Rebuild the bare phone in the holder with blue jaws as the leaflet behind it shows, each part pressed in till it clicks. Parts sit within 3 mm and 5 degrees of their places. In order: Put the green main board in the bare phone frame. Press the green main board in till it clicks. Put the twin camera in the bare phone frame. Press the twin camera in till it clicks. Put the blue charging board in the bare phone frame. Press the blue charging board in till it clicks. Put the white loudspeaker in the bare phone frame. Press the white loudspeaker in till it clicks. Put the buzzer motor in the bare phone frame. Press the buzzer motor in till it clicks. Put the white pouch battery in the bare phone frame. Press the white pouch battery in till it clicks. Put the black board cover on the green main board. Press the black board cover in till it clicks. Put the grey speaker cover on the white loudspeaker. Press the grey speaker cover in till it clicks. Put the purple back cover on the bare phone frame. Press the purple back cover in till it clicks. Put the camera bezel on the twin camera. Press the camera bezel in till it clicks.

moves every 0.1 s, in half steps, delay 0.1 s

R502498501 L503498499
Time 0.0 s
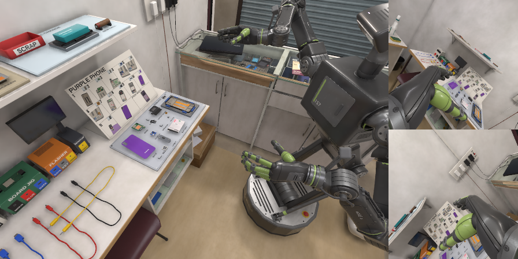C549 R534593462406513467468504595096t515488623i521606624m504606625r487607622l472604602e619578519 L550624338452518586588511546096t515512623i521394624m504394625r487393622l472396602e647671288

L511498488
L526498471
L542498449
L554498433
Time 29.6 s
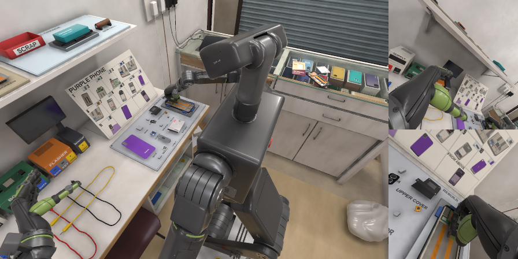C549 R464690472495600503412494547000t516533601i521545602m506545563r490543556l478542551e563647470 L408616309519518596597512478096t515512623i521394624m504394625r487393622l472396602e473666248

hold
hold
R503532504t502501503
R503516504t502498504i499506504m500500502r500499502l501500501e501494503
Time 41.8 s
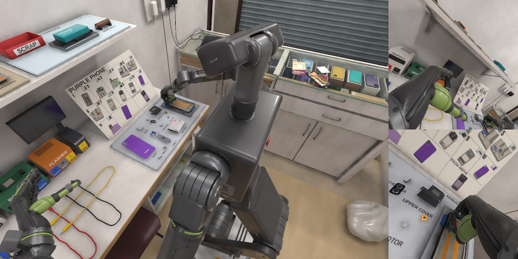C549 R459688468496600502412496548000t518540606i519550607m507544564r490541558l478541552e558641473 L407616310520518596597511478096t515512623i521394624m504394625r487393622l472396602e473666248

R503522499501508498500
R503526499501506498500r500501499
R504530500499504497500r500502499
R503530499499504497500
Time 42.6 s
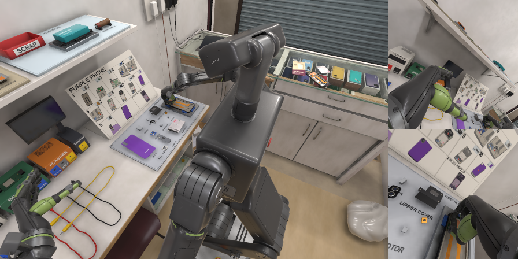C549 R459689468495600504416493554000t517540605i520550606m507545562r490543556l478542551e557643472 L408616309520518596597512478096t515512623i521394624m504394625r487393622l472396602e473666248

R502492501t500492502i498512502m500499507r500499503l501499503
R502478496498496499500t499486502i497519502m499500507r500498508l501497506
R496468478t499486502m499499508r500499505l501498507
R491468452t500491501
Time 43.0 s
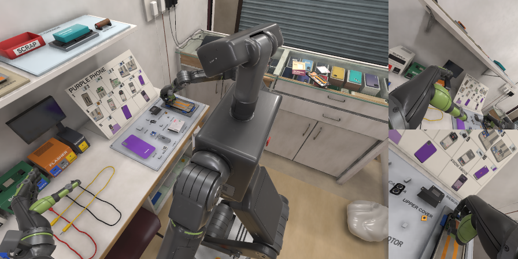C549 R459687468497600502412496547005t517533606i518561608m507544568r490542560l479540554e557641473 L407616310520518596597511478096t515512623i521394624m504394625r487393622l472396602e473666248

R482474426t500496500m500499504r500500502e455512495
R476480407501500498500t500499499m500500502e439518491
R473488399r500500502l500500501
R474494397
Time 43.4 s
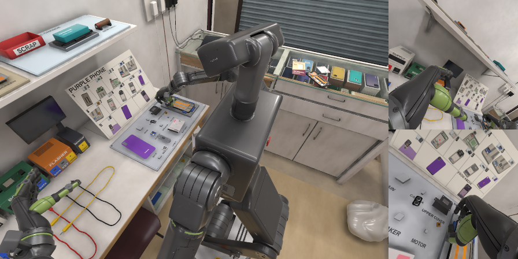C549 R456682453497600502412496547017t517524607i517569608m506543574r490541564l479539559e549643472 L407616310520518596597511478096t515512623i521394624m504394625r487393622l472396602e473666248

R475498395498498499500r500499501
R474502397r500499501
R477508400
R480512404e424522456
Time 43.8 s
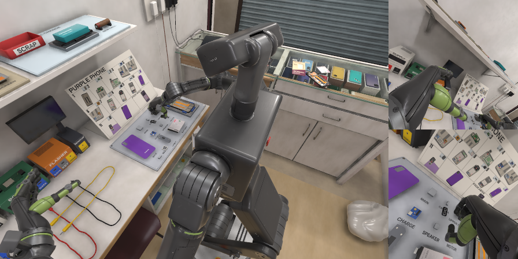C549 R451681434497600502411497546017t517524606i517569608m506543574r490541565l479539560e532651466 L407616310520518596597511478096t515512623i521394624m504394625r487393622l472396602e473666248

R483512424e440518460
R487510446500500500500e458516467
R497506471
hold
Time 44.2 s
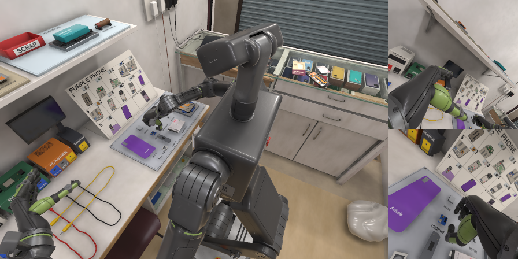C549 R446685414498600502411497546017t517524606i517569608m506543574r490540566l479539560e519655457 L407616310520518596597511478096t515512623i521394624m504394625r487393622l472396602e473666248

hold
hold
hold
hold
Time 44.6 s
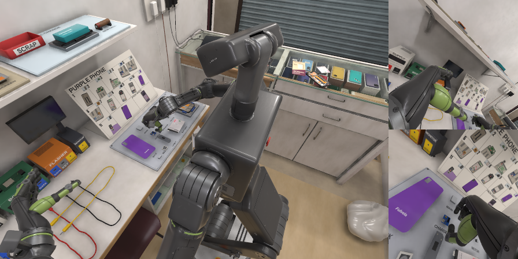C549 R446685413498600502411497546017t517524606i517569608m506543574r490540566l479539560e519656456 L407616310520518596597511478096t515512623i521394624m504394625r487393622l472396602e473666248

R496514494498502499500
R494528490
R496532494
R500526500
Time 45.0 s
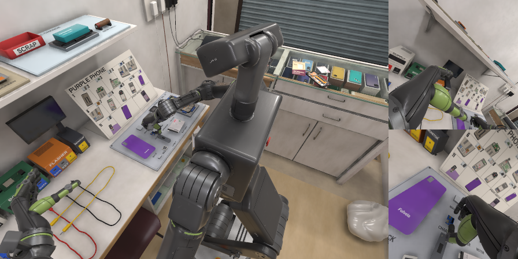C549 R444689412498600501412498547017t517524606i517569608m506543574r490540566l479539560e518657455 L407616310520518596597511478096t515512623i521394624m504394625r487393622l472396602e473666248

R504514502
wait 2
R503498499
Rt501505500i501495500
hold
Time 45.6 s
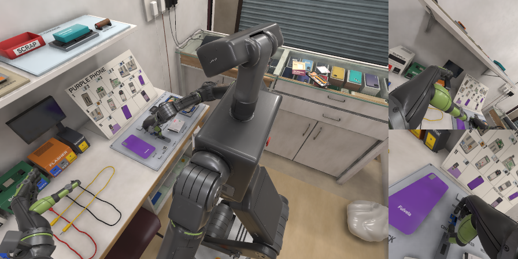C549 R444692412498600501412498547017t517524606i517569608m506543574r490540566l479539560e519659454 L407616310520518596597511478096t515512623i521394624m504394625r487393622l472396602e473666248

Rt500504500i501495500
Rt500502500i500496500
Rt499499500i500498499l500500499
Rt500500499i501497498m500500497r500500497l501500498
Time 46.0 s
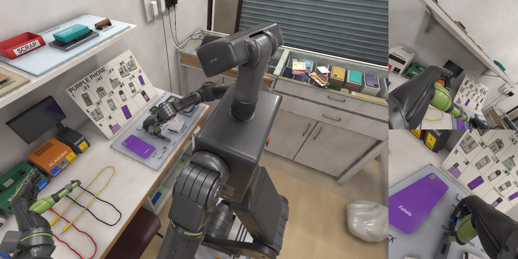C549 R444692411498600501412498547011t518528607i518565609m506543574r490540566l479539560e519659454 L407616310520518596597511478096t515512623i521394624m504394625r487393622l472396602e473666248

Ri500497498l501500497
Rt500503499i500496499m500500497r500500497
Rt500503499m500500497r500500497l500500497
Rm500500497
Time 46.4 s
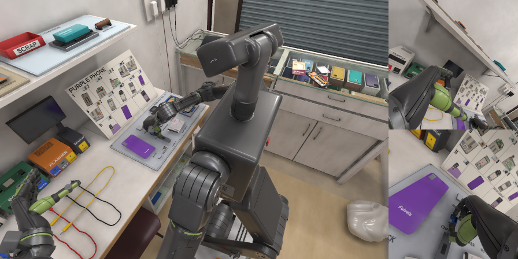C549 R444692411498600501412498547011t517528606i518564607m506543571r490540563l479539557e519659454 L407616310520518596597511478096t515512623i521394624m504394625r487393622l472396602e473666248

Rm500500497r500501498l500501498
Rm500500497
Rm500501498r500501499l500501499
R502496501
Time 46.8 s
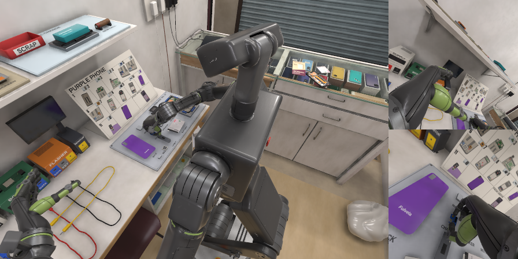C549 R444692411498600501412498547010t517529606i518564608m506543568r490541560l479539555e519659454 L407616310520518596597511478096t515512623i521394624m504394625r487393622l472396602e473666248

R502490501
R502484501
R502480501
R502476501
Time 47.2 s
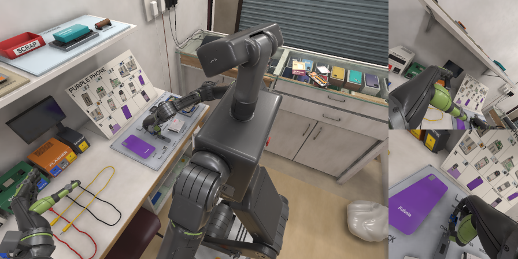C549 R444690412498600501412498547010t517529607i518564608m506544566r490541560l479540554e519658455 L407616310520518596597511478096t515512623i521394624m504394625r487393622l472396602e473666248

R502476501
R503486499
hold
hold
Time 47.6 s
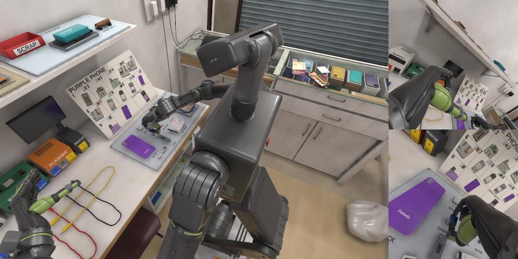C549 R444686412498600501412498547010t517529607i518564608m506544566r490541560l479540554e517657455 L407616310520518596597511478096t515512623i521394624m504394625r487393622l472396602e473666248

hold
hold
hold
R503498504
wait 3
R519490516499484502500
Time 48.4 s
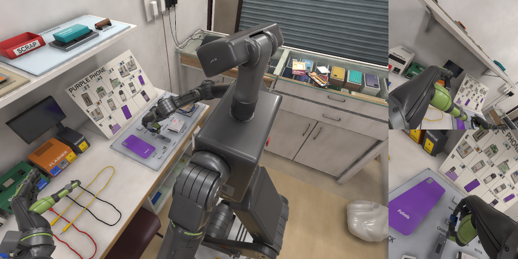C549 R444686412498600501412498547010t517529607i518564608m506544566r490541560l479540554e518657455 L407616310520518596597511478096t515512623i521394624m504394625r487393622l472396602e473666248

R538484535499464502500
R556482553500446500500e599454571
R566484561500436500500e620438573
R570484565498432499500
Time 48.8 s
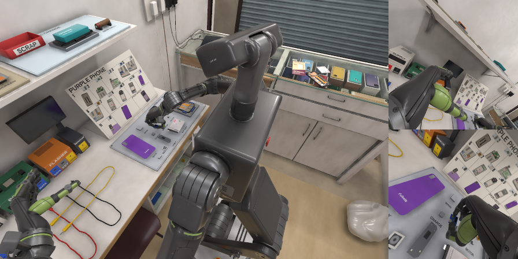C549 R451684418498600501403498525010t517529607i518564608m506544566r490541560l479540554e530652464 L407616310520518596597511478096t515512623i521394624m504394625r487393622l472396602e473666248

R570486565498430499500
R567488562497432501500
R564492560497436501500
R562496559497438501500
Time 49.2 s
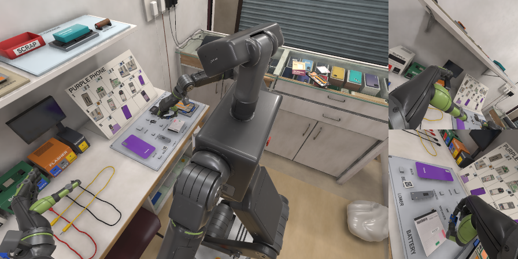C549 R466682431498600500403498475010t517529607i518564608m506544566r490541560l479540554e556637474 L407616310520518596597511478096t515512623i521394624m504394625r487393622l472396602e473666248

R562498559497436501500
R564502560499436502500
R565506558500434500500
R556508549498442499500
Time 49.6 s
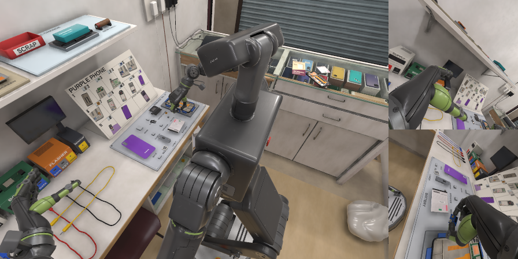C549 R479682444498600499424498435010t517529607i518564608m506544566r490541560l479540554e570629475 L407616310520518596597511478096t515512623i521394624m504394625r487393622l472396602e473666248

R544508536497454501500
R529504522498472499500
R512500508500488500500
hold
